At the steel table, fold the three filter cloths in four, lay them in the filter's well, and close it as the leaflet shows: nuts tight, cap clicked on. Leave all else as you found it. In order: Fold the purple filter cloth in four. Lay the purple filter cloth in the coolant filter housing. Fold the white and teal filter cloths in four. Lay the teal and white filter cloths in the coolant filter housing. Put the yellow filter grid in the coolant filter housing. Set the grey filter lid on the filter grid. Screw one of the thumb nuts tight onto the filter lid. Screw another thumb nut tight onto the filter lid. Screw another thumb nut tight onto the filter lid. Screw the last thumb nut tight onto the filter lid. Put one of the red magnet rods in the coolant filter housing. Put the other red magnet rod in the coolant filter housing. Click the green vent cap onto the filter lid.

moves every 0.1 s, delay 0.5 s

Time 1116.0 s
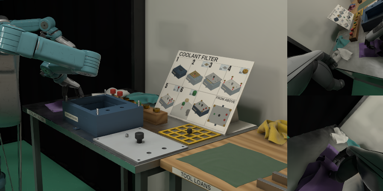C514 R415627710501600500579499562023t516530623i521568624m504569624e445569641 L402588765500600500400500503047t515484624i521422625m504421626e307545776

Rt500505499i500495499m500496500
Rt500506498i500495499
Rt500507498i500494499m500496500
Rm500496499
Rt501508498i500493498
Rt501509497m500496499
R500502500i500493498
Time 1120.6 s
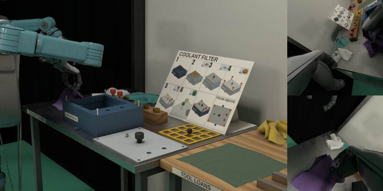C514 R416609709500600500575500566001t517542622i521558624m504558625e449559641 L402588765500600500400500503047t515484624i521422625m504421626e307545776

R502484495500494501500
R502484494500493500500t500512496
R501485495500494500500e505487491
R501491497500496500500i500490497
hold
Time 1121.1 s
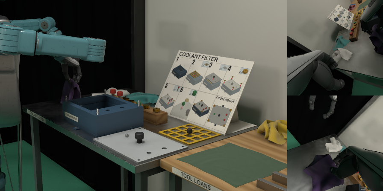C514 R416600706501600500568500573001t517542622i521558624m504558625e452554637 L402588765500600500400500503047t515484624i521422625m504421626e307545776

Rm501495498
Rt500512495i499489496
Rm501494498
hold
Rt500513495
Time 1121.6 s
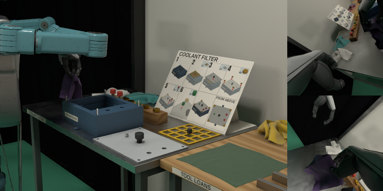C514 R417593704500600500560500580001t517542622i521558625m504558625e454549632 L402588765500600500400500503047t515484624i521422625m504421626e307545776

hold
hold
hold
hold
hold
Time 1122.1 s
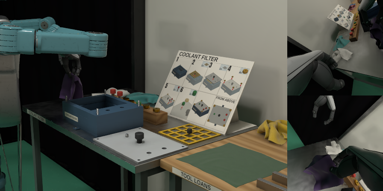C514 R417593704500600500560500580001t517542623i521558625m504557625e455549632 L402588765500600500400500503047t515484624i521422625m504421626e307545776

hold
hold
hold
hold
hold
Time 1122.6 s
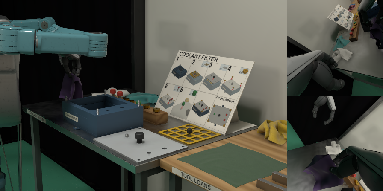C514 R417593704500600500560500580001t517542623i521558625m505557625e455549632 L402588765500600500400500503047t515484624i521422625m504421626e307545776

R500500499500499500500
R502500495500493500500
R505500489501485500500
R506500486502481500500
R506500486502481500500
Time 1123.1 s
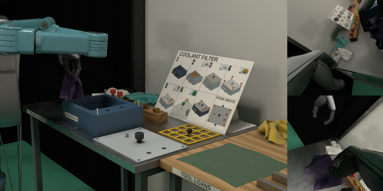C514 R417593704500600500560500580001t517542623i521558625m505557625e455549632 L402588765500600500400500503047t515484624i521422625m504421626e307545776

R505500487501481499500
R505501487501481499500
R506501486501482500500
R506500486501482500500
R506500487501481500500
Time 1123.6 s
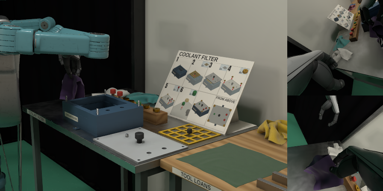C514 R419593700500600501544499590001t517542623i521558625m505557625e457549623 L402588765500600500400500503047t515484624i521422625m504421626e307545776

R506500487501481500500
R507501487501482501500
R507501488501483501500
R507501489501484501500e497496483
R507501489501484500500e498495483
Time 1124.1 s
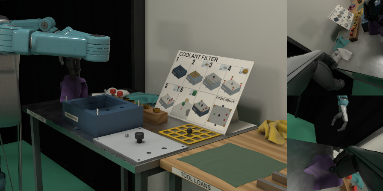C514 R422593693501600504511496599001t518542623i521558625m505557625e459549606 L402588765500600500400500503047t515484624i521422625m504421626e307545776

R507500489502484500500
R507501489501483501500
R507501489501483501500
R507501489501483500500
R507501489501484500500
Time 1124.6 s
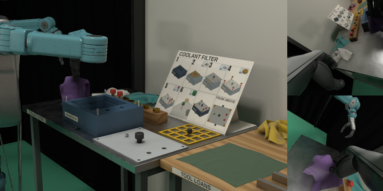C514 R425593687499600506481494598000t518542623i521558625m505557625e458548593 L402588765500600500400500503047t515484624i521422625m504421626e307545776

R508501488501485501500
R510502485502490501500
R514502482502496501500
R516503479502499502500
R516503479502500502500
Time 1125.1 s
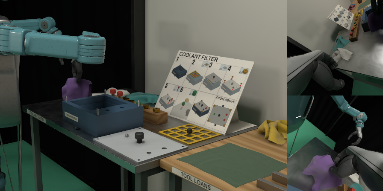C514 R429594681495600507450491586000t518542623i521558625m505557625e457548587 L402588765500600500400500503047t515484624i521422625m504421626e307545776

R515504480502500502500
R515504480502500502500
R515506481
R514509482
R513510483
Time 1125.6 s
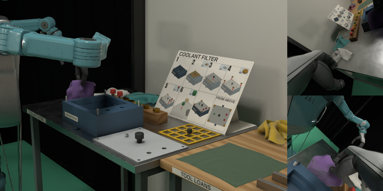C514 R434594673492599510439488578000t518542623i521558625m505557625e454550580 L402588765500600500400500503047t515484624i521422625m504421626e307545776

R513511483
R513511483
R513511484
R512510486
R510511488e497497495
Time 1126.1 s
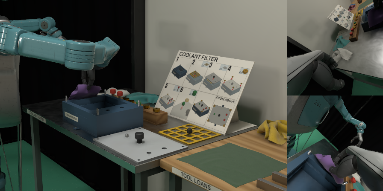C514 R442597663489599513439483577000t518542623i521558625m505557625e450550570 L402588765500600500400500503047t515484624i521422625m504421626e307545776

R509512488
R509512488
R508512488
R508511489
R508510490
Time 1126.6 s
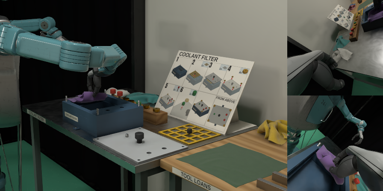C514 R450603654489599513439483577000t518542623i521558625m505557625e447550566 L402588765500600500400500503047t515484624i521422625m504421626e307545776

R507510491
R506509492
R506508493
R504505495
hold
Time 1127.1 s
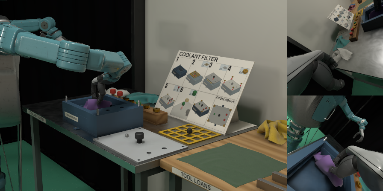C514 R454609647489599513439483577000t518542623i521558625m505557625e446550564 L402588765500600500400500503047t515484624i521422625m504421626e307545776

hold
R500500500
hold
hold
R501500501497503497500
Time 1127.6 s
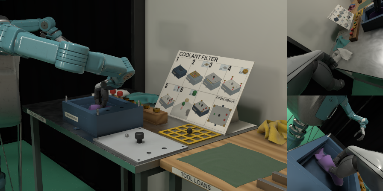C514 R458614643489599513439483577000t518542623i521558625m505557625e445551563 L402588765500600500400500503047t515484624i521422625m504421626e307545776

R502500501493507495500
R503500501491508494500
R503501501491508494500
R503501501491508494500
R503501500491507494500
R502500501493504496500t499508497i500491497m500496498
R500500501496502498500t498499500i500498499m500501500
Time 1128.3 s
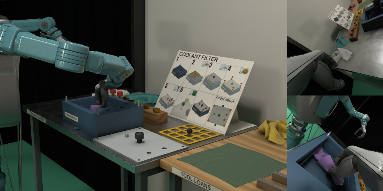C514 R458614643492599510441487580000t518542623i521558625m505557625e445550563 L402588765500600500400500503047t515484624i521422625m504421626e307545776

R499500501497500499500t497490501i500504500m500506500
R499500501497500499500t497491501i500502500m500503500
R499500501497500498500t498486501i500509500m500508500
R499500501498500498500i500508500m500507500
Rt500494500i500506500
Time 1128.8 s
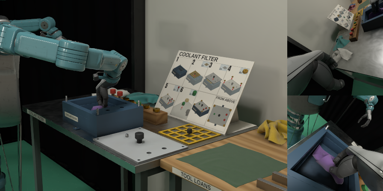C514 R460614643504600494452507588000t518542623i521558625m505557625e446549563 L402588765500600500400500503047t515484624i521422625m504421626e307545776

R500499500
R501496499500499500500
R502493497
R503491495500498500500
R504491495
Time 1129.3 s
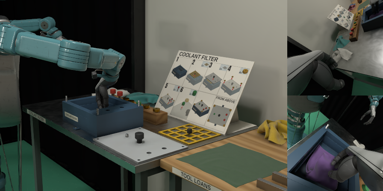C514 R460614643507599488453514587022t515528624i521565625m504565625e446549565 L402588765500600500400500503047t515484624i521422625m504421626e307545776

R504491496500498500500
R503490497t500499500i500501500m500501500
R502488498498498499500
R501485499496497498500t500498500i500502500m500502500
R500483500495496498500
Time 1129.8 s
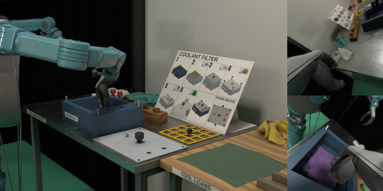C514 R461612643507599488452514587026t515527624i521567625m504568625e446549564 L402588765500600500400500503047t515484624i521422625m504421626e307545776

R499482502495497498500t500497500i500503500m500502500
R497481506494498496500
R496480511493499495500t500496500i500503500m500503500e510493515
R495479513492500495500
R495479513491500495500t500497500i500503500m500503500
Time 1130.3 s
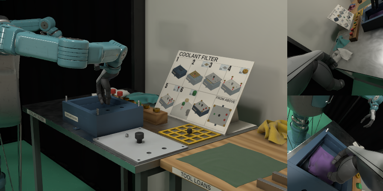C514 R462606641509599486449517584028t515526624i521568625m504569625e446547564 L402588765500600500400500503047t515484624i521422625m504421626e307545776

R495479513491500495500m500502500
R495481512492500495500
R497488508495500496500
hold
hold
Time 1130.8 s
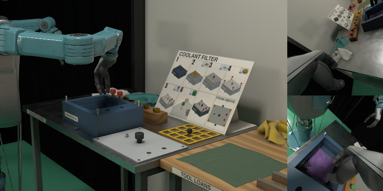C514 R461595644517595475448530580035t515522624i521572625m504572625e450544571 L402588765500600500400500503047t515484624i521422625m504421626e307545776

hold
hold
hold
R497509497504499504500
R494518495508498507500t501499500i500501500m500501500
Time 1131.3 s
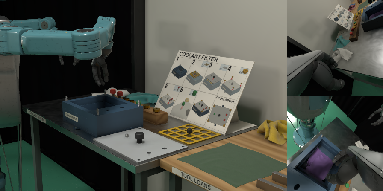C514 R459587649524590464451543576039t515520624i521574625m504574625e454542579 L402588765500600500400500503047t515484624i521422625m504421626e307545776

R493522493510497507500
R492521493511497507500
R492521494511497507500
R493522494510498507500t500499500
R493523494510497508500
R493523494510497507500
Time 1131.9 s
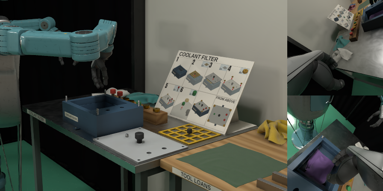C514 R458590648521592468448538577039t515520624i521574625m504574625e453544576 L402588765500600500400500503047t515484624i521422625m504421626e307545776

R495525495506498504500
R497527497
R498529499500500501500
R498527499
R499517499
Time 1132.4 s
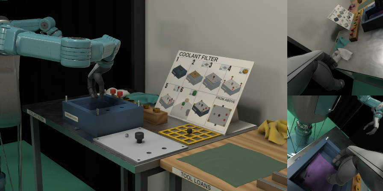C514 R454602645509599487441516579041t515519624i521575625m504575625e447547566 L402588765500600500400500503047t515484624i521422625m504421626e307545776

hold
R500500500
hold
R500500500
R500502500
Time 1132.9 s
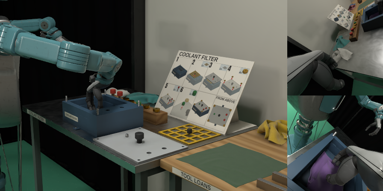C514 R452618644503600494438507578041t515519624i521575625m504575625e446551564 L402588765500600500400500503047t515484624i521422625m504421626e307545776

R500505500
R500506500
R500506500
R500506500
R500506500
hold
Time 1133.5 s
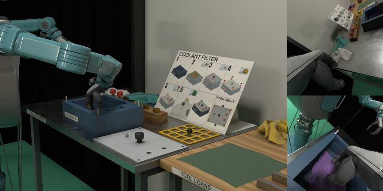C514 R451619644503600494438507578041t515519624i521575625m504575625e446551565 L402588765500600500400500503047t515484624i521422625m504421626e307545776

hold
Rt500502500i500498500m500498500
Rt500503500m500499500
Rt500501500i500499500m500498500
Rt500503500i500498500
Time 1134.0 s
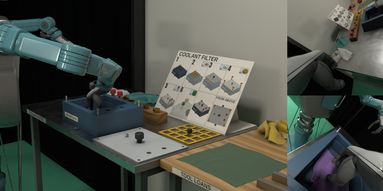C514 R451623644503600494438507578041t515519624i521575625m504575625e446552565 L402588765500600500400500503047t515484624i521422625m504421626e307545776

Rt500508499i500495499m500497499
Rt500499500i500501500m499500500
Rt500503500i500498500m500498500
Rt500498501i500500501
Rt500503500i500498500m500499500
Rt500509498i500494499m500497499
Rt500501500i500498500m500498500
Rt500500501m500499500
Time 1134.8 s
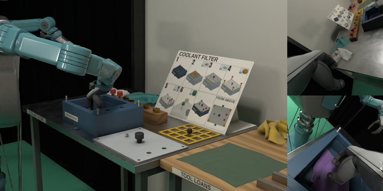C514 R451623644503600494438507578033t515524624i521571625m504572625e446553565 L402588765500600500400500503047t515484624i521422625m504421626e307545776

Rt500503500i500498500m500499500
Rt500499500i499500500m500500501
Rt500505499i500496499m500498500
Rt500499501i500499501m500497501
Rt500503500i500498500m500499500
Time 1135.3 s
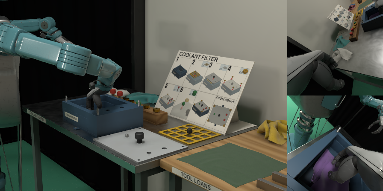C514 R451623644503600494438507578024t515529623i521567625m504569624e446553565 L402588765500600500400500503047t515484624i521422625m504421626e307545776

Rt500498501i500501501m500498500
Rt500503499i500498499m500498499
Rt500500501i500498500m500498500
Rt500503500m500499500
Rt500507498i500495499m500498499
Rt500502500i500498500m500496500
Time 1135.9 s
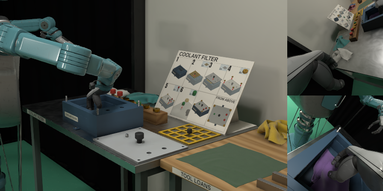C514 R451623644503600494438507578021t515529624i521565625m504566625e446553565 L402588765500600500400500503047t515484624i521422625m504421626e307545776

R500501500t500503500m500499500
Rt500497501m500500501
Rt500501500i500499500m500499500
Rt500505498i500496499m500497499
Rt500501500i500497500m500496500
Rt500503500i500498500m500499500
Rt501507498i500496498m500498499
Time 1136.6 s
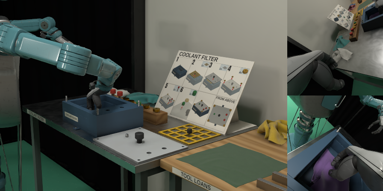C514 R451623644503600494438507578013t515534624i521562625m504563625e446553565 L402588765500600500400500503047t515484624i521422625m504421626e307545776

Rt500499500i500501500m500499500
Rt500503499i500497500m500498500
Rt499496502i500503502m500500501
hold
Rt500503499i500498499m500498499
Rt500501500i500499500m500499500
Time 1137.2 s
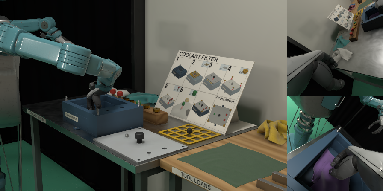C514 R451623644503600494438507578007t516537623i521558625m504560625e446553565 L402588765500600500400500503047t515484624i521422625m504421626e307545776

Rt500505499i500496499m500498500
Rt500498501i500500501
Rt500502501i500496500m500496500
Rm500496500
Rt500503500i500495500m500496500
Rt500505500i500496500m500495500
Rt500505500i500495500m500495500
Rt500505500i500494499m500495500
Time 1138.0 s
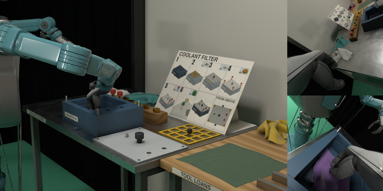C514 R451623644503600494438507578002t515540623i521556625m504557625e446553565 L402588765500600500400500503047t515484624i521422625m504421626e307545776

Rt500506500m500495500
Rt501507497i499494498m500498499
Rt501515495i498489496m500494498
Rt502522492i498486494m501493496
hold
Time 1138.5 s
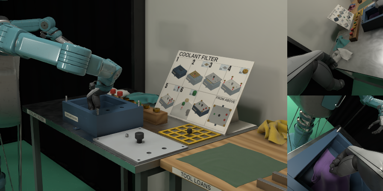C514 R451623644503600494438507578000t515541625i521552626m504551625e446553565 L402588765500600500400500503047t515484624i521422625m504421626e307545776

hold
hold
hold
hold
hold
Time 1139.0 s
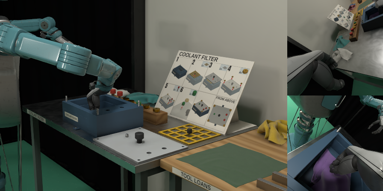C514 R451623644503600494438507578000t514543625i521550625m504547625e446553565 L402588765500600500400500503047t515484624i521422625m504421626e307545776

R500498500
R500496500
R500495500
R500494500
R500491501
R500488501
R500486501
R501486501
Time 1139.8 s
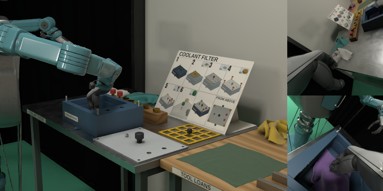C514 R451622644503600494438507578000t515544625i521550626m505547625e446552565 L402588765500600500400500503047t515484624i521422625m504421626e307545776

R501486501t500500499i499500500m499504500e500493499
R500487501
R500491501
Ri500498499
Rt501503499
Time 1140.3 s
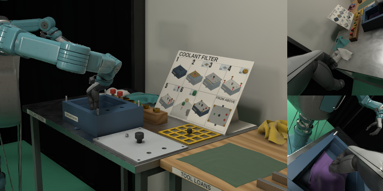C514 R451617644503600494438507578000t515544625i521550626m505547625e446551564 L402588765500600500400500503047t515484624i521422625m504421626e307545776

Ri500497499m500499500
Rt501504498i500497499
hold
hold
Rt501504499
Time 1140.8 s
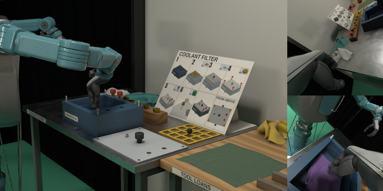C514 R452612644504600494438507578000t514542625i521552626m504550625e446549564 L402588765500600500400500503047t515484624i521422625m504421626e307545776

Rt501505499
hold
Rt501504499
Ri500498499
hold
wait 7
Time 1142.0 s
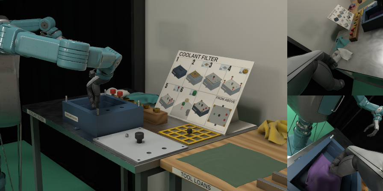C514 R452612644503600494438507578000t515542624i522552626m504550625e446549564 L402588765500600500400500503047t515484624i521422625m504421626e307545776

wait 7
Rt500504498
hold
hold
R500501500
R500508502502500501500
R500516505503500502500
R501519506504500502500
R501518505504500502500
R500514503
R500510501
R500508500
R500507500
Rt501513497i499490497m500494499
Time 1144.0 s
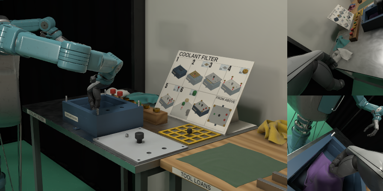C514 R452617646501600498438502578000t514542624i522551626m504550625e447551565 L402588765500600500400500503047t515484624i521422625m504421626e307545776

R499501500t502519495i498486495m500492498
R497500500t502519494i498486494
R494500500t503519493m501494497
R492500500i497487495
R492500500
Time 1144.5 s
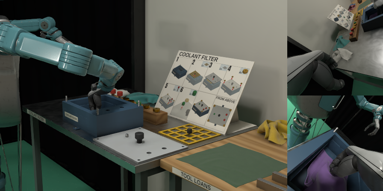C514 R452623647500600500438500578000t514542624i522551626m504550625e447553567 L402588765500600500400500503047t515484624i521422625m504421626e307545776

R492500500t503518494
R492501501
R493501501
R492500501
R492500500
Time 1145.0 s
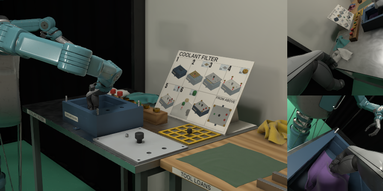C514 R449623647500600500438500578000t514545625i522549625m503547626e447553566 L402588765500600500400500503047t515484624i521422625m504421626e307545776

R493500500
R493500500
R493500500
R495500500
R499499500
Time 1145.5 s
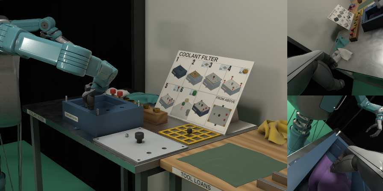C514 R445623647500600500438500578000t512544625i517551626m504548626e446553565 L402588765500600500400500503047t515484624i521422625m504421626e307545776

R501495500
R503490500
R503487500
R505487500
R513485500
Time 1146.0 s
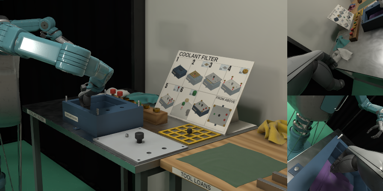C514 R442623647500600500438500578000t512544625i517551626m504548626e446553564 L402588765500600500400500503047t515484624i521422625m504421626e307545776

R521483501
R525483501
R526483501t503500500i504499500m500503500
R526483501t502498499i504500500
R524484501i504500500m500503500
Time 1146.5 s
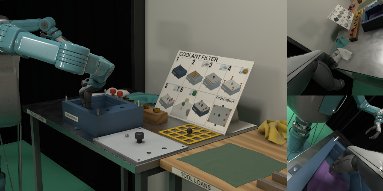C514 R443618647500600500438500579000t512544625i517551626m504548626e445551564 L402588765500600500400500503047t515484624i521422625m504421626e307545776

R515490501t501498499
Rt501501498i500498499m500500499
Rt501503498i500497499
Rt501504499m500499499
R499501500m500499500
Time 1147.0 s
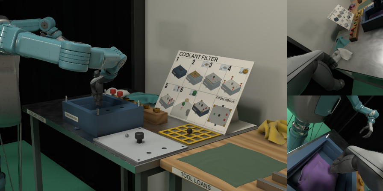C514 R454610648500600500438500578000t513544625i519552626m503549626e447550566 L402588765500600500400500503047t515484624i521422625m504421626e307545776

R495508499i499498499e499498498
R489517499e498499496
R487520498m501498499
R487521498
R487521498
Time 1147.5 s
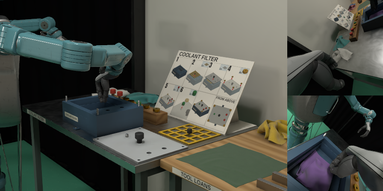C514 R459607648500600500438500578000t514542624i522551626m503551625e448550567 L402588765500600500400500503047t515484624i521422625m504421626e307545776

R487520498
R492516499
R497511500
R500509500
R500508500
